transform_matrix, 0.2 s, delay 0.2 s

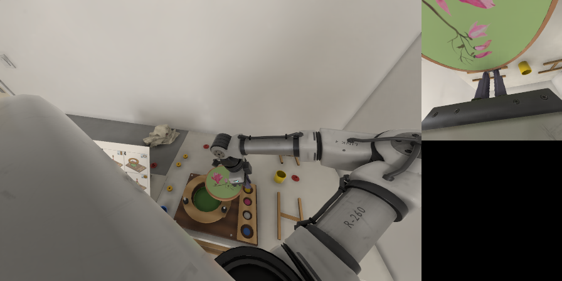R 563 114 136, 23 -45 -86, 90 44 1, 11. Base. Camera 236 51 648, 58 45 -68, 61 -79 0
matrix: -0.379 0.897 0.229 0.563 0.773 0.443 -0.454 0.114 -0.508 0.005 -0.861 0.136; gripper: 0.011
base: 0.000 0.000 0.000

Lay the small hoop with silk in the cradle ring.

matrix: -0.371 0.903 0.218 0.497 0.780 0.431 -0.454 0.147 -0.504 0.001 -0.864 0.119; gripper: 0.000
